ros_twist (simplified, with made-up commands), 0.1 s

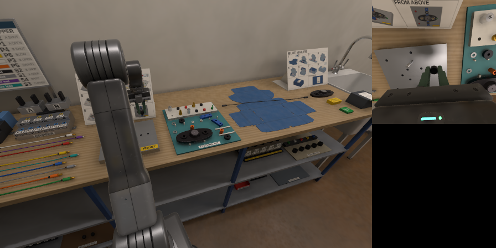R 647 -145 134, 0 0 -100, -17 -99 0, 18. Camera -91 -39 627, 69 -35 -63, -45 -89 0

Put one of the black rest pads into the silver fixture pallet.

twist: {linear: {x: -0.038, y: 0.263, z: -0.019}, angular: {x: 0.00, y: 0.00, z: 0.00}}
gripper: {position: 0.009}
